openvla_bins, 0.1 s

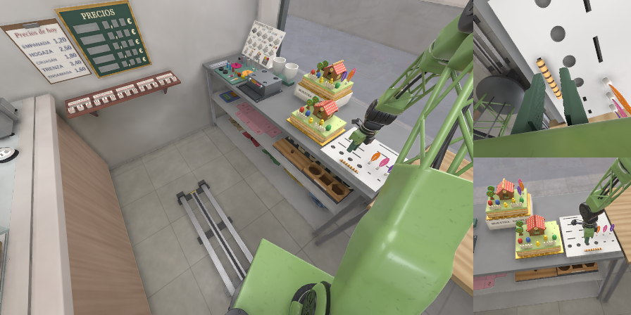R 588 -36 902, -1 62 79, 91 -32 26, 22. Camera 760, 0 -62 -79

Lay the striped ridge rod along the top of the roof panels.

129 141 128 128 122 120 54
